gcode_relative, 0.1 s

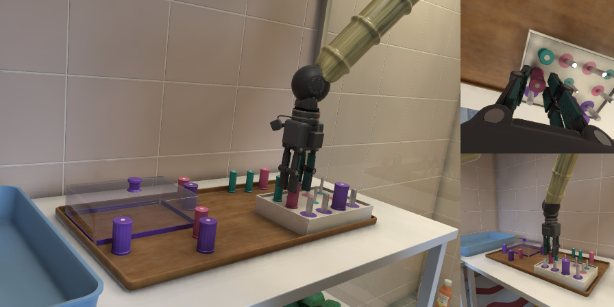R 643 -224 107, 1 0 -100, -12 -99 0, 35. Camera 96 612 372, 66 -72 -21, -72 -69 11

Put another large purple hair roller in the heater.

G91 G1 X0.1 Y-0.1 Z8.1
